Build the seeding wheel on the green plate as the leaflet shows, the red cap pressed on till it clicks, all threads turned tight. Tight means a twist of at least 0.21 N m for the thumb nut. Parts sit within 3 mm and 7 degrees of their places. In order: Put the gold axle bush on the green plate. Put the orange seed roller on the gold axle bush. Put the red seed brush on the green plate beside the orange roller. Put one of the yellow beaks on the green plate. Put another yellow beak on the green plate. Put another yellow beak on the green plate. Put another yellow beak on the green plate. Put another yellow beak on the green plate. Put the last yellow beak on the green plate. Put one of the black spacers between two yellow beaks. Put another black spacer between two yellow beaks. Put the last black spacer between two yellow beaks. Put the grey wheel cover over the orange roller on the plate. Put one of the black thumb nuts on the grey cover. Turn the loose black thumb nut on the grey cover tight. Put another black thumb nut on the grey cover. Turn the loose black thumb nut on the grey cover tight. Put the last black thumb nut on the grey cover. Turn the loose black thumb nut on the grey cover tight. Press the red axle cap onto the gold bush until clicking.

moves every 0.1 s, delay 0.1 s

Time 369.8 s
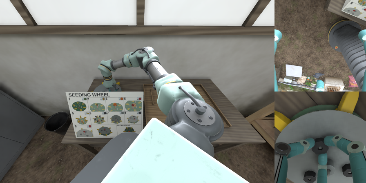C546 R447641377499600500403499475024t500480646i519506646m485514646e512557361 L379561265500600500563500577142t500582647i571459647m429459647e379519196 E450546

R501499499500510500500i481502493m512479490
hold
Ri480504493m511478490
hold
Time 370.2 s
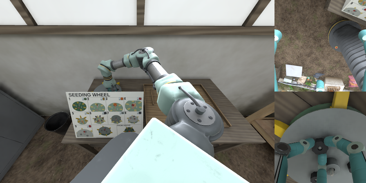C546 R447641377500600500401500489024t500480646i519506646m484514647e512558361 L379561265500600500563500577142t500582647i571459647m429459647e379519196 E450546

hold
Rt500507497i491500497m508491496
Rt500499500i500499500m501500500
Rt500498500i501501500m499500500
Rt500497500i502502500m497500500
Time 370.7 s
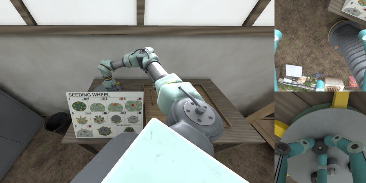C546 R447641377500600500401500490027t500478646i520506646m484516647e512558361 L379561265500600500563500577142t500582647i571459647m429459647e379519196 E450546

Rt500497500i502503500m497500500
Rt500498500
Rm498500500
Ri501501500m498500500
R501497499500489500500i500503500m498499500
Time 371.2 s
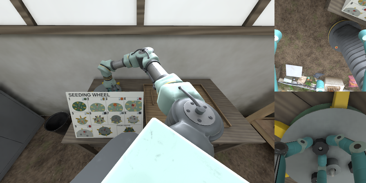C546 R447641377500600500400500490033t500476646i522508646m481516647e512558360 L379561265500600500563500577142t500582647i571459647m429459647e379519196 E450546

R500496499500469500500t500499500i500503500m498498500
R500496499500450500500i500503500
R500495499500438500500i500502500m499498499
R501496498500434500500
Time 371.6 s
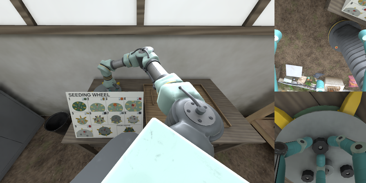C546 R447641378500600500409500458034t500475646i522511646m479513647e512557361 L379561265500600500563500577142t500582647i571459647m429459647e379519196 E450546

R501497498500432500500m499500500
R501498499500432500500
R501499499500432500500
R501500499500432500500
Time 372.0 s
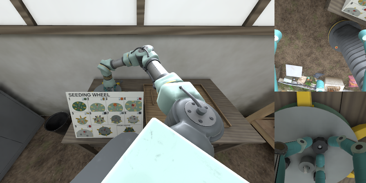C546 R447640377500600500470500405034t500475646i522512646m478513646e511555360 L379561265500600500563500577142t500582647i571459647m429459647e379519196 E450546

R500501499500432500500
R500501499500443500500t500504500i496498500m504498500
R501500499500462500500
Rt500504500i496498500m504498500
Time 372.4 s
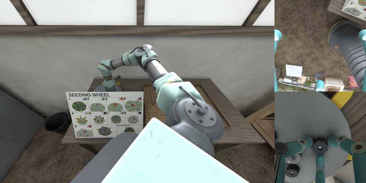C546 R447641377500600500533500406029t500477646i520511646m480511647e510555360 L379561265500600500563500577142t500582647i571459647m429459647e379519196 E450546

Rt500499500i496498500m500500501
R501499498t500501500i499499500m502499500
Rt500506498i493496497m508496496
Rt500510496i489493494m513493493
Rm512493494
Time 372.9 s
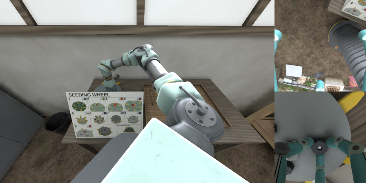C546 R447641377500600500539500408026t500478646i518510646m481511647e510555360 L379561265500600500563500577142t500582647i571459647m429459647e379519196 E450546

R500498499500504500500e494499499
R500498499500509500500m510494495
R500498499500515500500i489495495
R501498499500518500500
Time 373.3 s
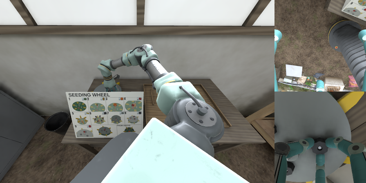C546 R447641377500600500534500406025t500479646i518509646m482511646e510554360 L379561265500600500563500577142t500582647i571459647m429459647e379519196 E450546

R501498499500520500500t500509496i487495493m511491494
R501498498500520500500t500511496i484494493m512489494
R501498498500520500500t500512495i482495492m513487492
R500498498500520500500i482496492m512486492
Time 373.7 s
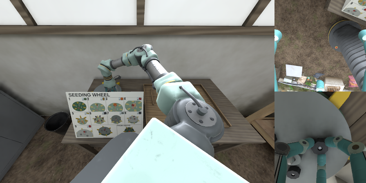C546 R447641377500600499514499401025t500479646i519507646m484513646e510555360 L379561265500600500563500577142t500582647i571459647m429459647e379519196 E450546

R500499499500520500500i482497492m511485492
R500499499500521500500i481498492m510484492
R501499499500517500500
R501498499500512500500i480500492m509482493
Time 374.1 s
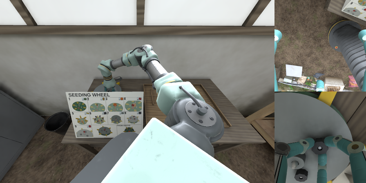C546 R447641377500600499492499400025t500479646i519506646m485514646e510555360 L379561265500600500563500577142t500582647i571459647m429459647e379519196 E450546

hold
Ri479502492m508482493
hold
Ri479503492m508481493
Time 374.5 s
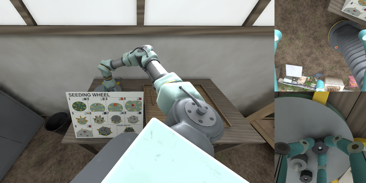C546 R447641377500600499485499401024t500479646i518507646m484513646e511555360 L379561265500600500563500577142t500582647i571459647m429459647e379519196 E450546

hold
Rt500506498i491498497m506493497
Rt500501500i501499500m501501500
Rt500499500i502500500m499501500
Rt500497500i502501500m498501500
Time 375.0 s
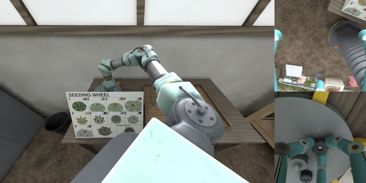C546 R447641377500600499485499401027t500478646i520507646m484514646e511555360 L379561265500600500563500577142t500582647i571459647m429459647e379519196 E450546

hold
hold
Rt500500499
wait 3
R506485500501501500500
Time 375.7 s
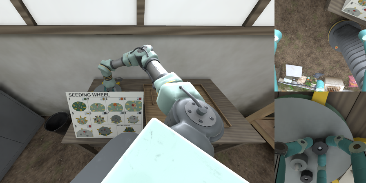C546 R447641377500600499485499401030t500476645i521508646m482515646e511555360 L379561265500600500563500577142t500582647i571459647m429459647e379519196 E450546

R514472502501503500500t500498501i502501500m498501500
R535469508501507500500
R556475513500512500500i503502500m497501500
R572487517500516500500t500498500i502503500m497499500
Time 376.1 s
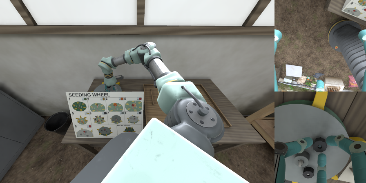C546 R453634379500600500480500402033t500475646i522509646m480516646e520550362 L379561265500600500563500577142t500582647i571459647m429459647e380519196 E450546

R579495519500518500500t500498500i501504500m497499500
R582501519500518500500m498498500
R582503520500518500500m498499500
R582504519500518500500e563504490
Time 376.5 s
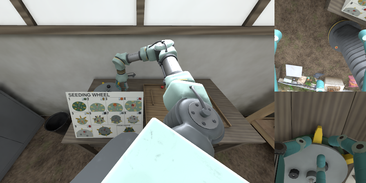C546 R477633386500600500462500407038t500473646i524513646m477514646e543550362 L379561265500600500563500577142t500582647i571459647m429459647e379519196 E450546

R582505519500518500500i500501500e558505488
R582505519500519499500
R582505519500519499500
R582505519500519499500
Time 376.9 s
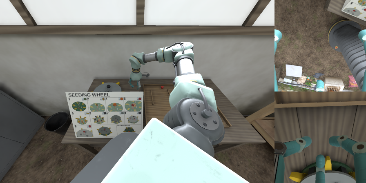C546 R503635393500600500444500417038t500473646i524514646m476514647e562552357 L379561265500600500563500577142t500582647i571459647m429459647e379519196 E450546

R582505520500518500500
R581505520500518500500
R581506519500518500500
R580508518501518499500
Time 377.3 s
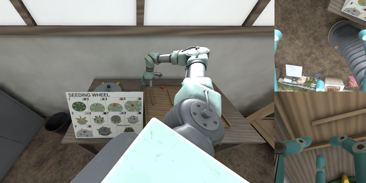C546 R528637400499600500428499430038t500473646i524514646m476514647e576555351 L379561265500600500563500577142t500582647i571459647m429459647e379519196 E450546

R576511517501517499500
R566516515501515499500
R553521512500512499500
R534524508
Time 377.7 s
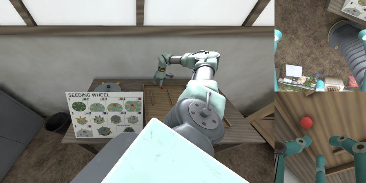C546 R551642406500600500417500444038t500473646i524514646m476514647e582557347 L379561265500600500563500577142t500582647i571459647m429459647e379519196 E450546

R518524504501504500500
R507518501
R502509499501501500500
hold
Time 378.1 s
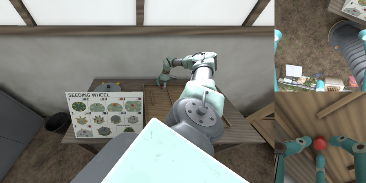C546 R558649408500600500414500448038t500473646i524514646m476514647e580558348 L379561265500600500563500577142t500582647i571459647m429459647e379519196 E450546

hold
hold
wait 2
R499498498
hold
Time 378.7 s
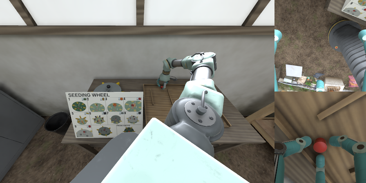C546 R558650408500600501414500449038t500473646i524514646m476514647e580558349 L379561265500600500563500577142t500582647i571459647m429459647e379519196 E450546

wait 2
Rt500503500i497498500m503498500
Rt500504500i496498500m504497500
Rt500504500
Rt500504500i496498500m504498500
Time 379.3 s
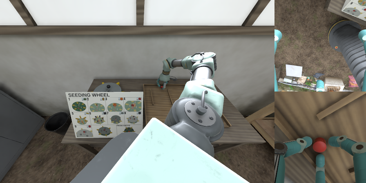C546 R557650408500600501414500449034t500475646i522513646m478513647e580558349 L379561265500600500563500577142t500582647i571459647m429459647e379519196 E450546

Rt500504500i496498500m504498500
Rt500504500i496498500m504498500
Rt500504500i496498500m504498500
Rt500502500i499499500m504497500
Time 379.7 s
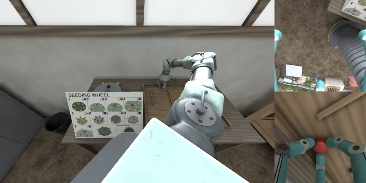C546 R557650408500600501414500449024t500480646i517510647m483510647e580558349 L379561265500600500563500577142t500582647i571459647m429459647e379519196 E450546

Rt500502499i496497498m504497498
Rt500507496i490494494m510494494
Rt500512494i484491491m516491491
Rt500513494
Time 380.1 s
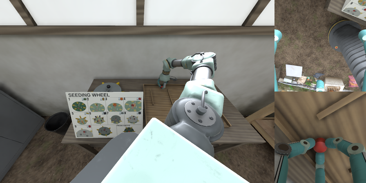C546 R557650408500600501414500449021t500481646i516509646m484508646e580558349 L379561265500600500563500577142t500582647i571459647m429459647e379519196 E450546

R499495498t500512495
R496483498i485491492
R488469496m515492492
R469463493
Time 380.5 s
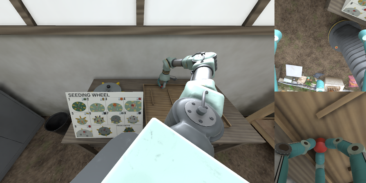C546 R557648408500600501414500449020t500482646i516510646m484508646e581558348 L379561265500600500563500577142t500582647i571459647m429459647e379519196 E450546

R448465489
R431473487
R422479485
R419484485
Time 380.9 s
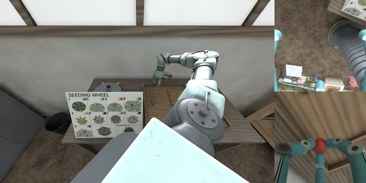C546 R541638405500600501414501449020t500482646i516510646m484508646e580557349 L379561265500600500563500577142t500582647i571459647m429459647e378519196 E450546

R419487484
R419489484e451491523 Le500501503
R419490483e445490523
R418490484
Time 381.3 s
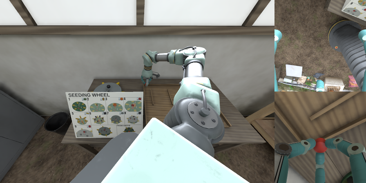C546 R512634399500600501414501449020t500482646i516510646m484508646e565554356 L379561265500600500563500577142t500582647i571459647m429459647e379519196 E450546

R418490483
R418490484
R418490483
R418490484
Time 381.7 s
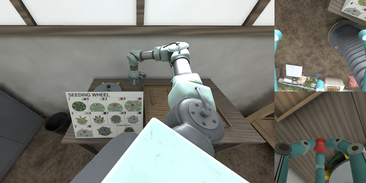C546 R489631395501600501414501449020t500482646i516510646m484508646e551552361 L379561265500600500563500577142t500582647i571459647m429459647e379519196 E450546

R418490483
R418490483i486490493m516493492
R419490483
R420490484
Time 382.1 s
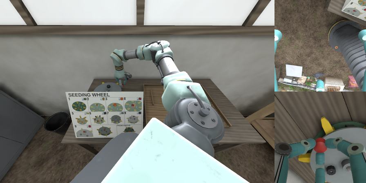C546 R460628390501600500414501449020t500482646i516509646m485509646e523551362 L379561265500600500563500577142t500582647i571459647m429459647e379519196 E450546

R423491484
R433492486i484491491m514492492
R446493488
R466494492
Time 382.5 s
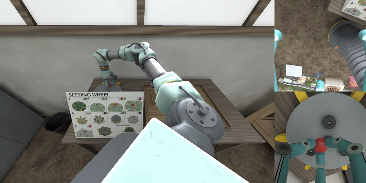C546 R438626385501600500414501449020t500482646i516509646m485509646e502551358 L379561265500600500563500577142t500582647i571459647m429459647e380519196 E450546

hold
hold
hold
hold
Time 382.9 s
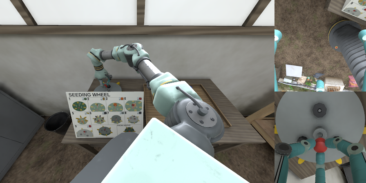C546 R434626384500600500414501449020t500482646i516509646m485509646e497552356 L379560265500600500563500577142t500582647i571459647m429459647e380519196 E450546

hold
hold
hold
R502499498
hold
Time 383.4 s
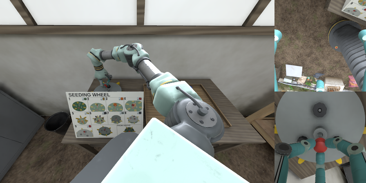C546 R434626384500600500414500449020t500482646i516509646m485509646e497552356 L379561265500600500563500577142t500582647i571459647m429459647e380519196 E450546

hold
R502499499
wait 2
R501508499t500518491i477487485m522487486
R501517500t500523486i470483478m528484479
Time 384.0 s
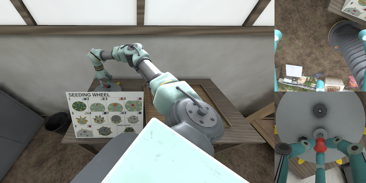C546 R434626384500600500414500449020t500482646i516509646m485509646e498552356 L379561265500600500563500577142t500582647i571459647m429459647e379519196 E450546

R501520500t500524486m529483478
R501516500
R501512498m529484478
R501510498i471482478
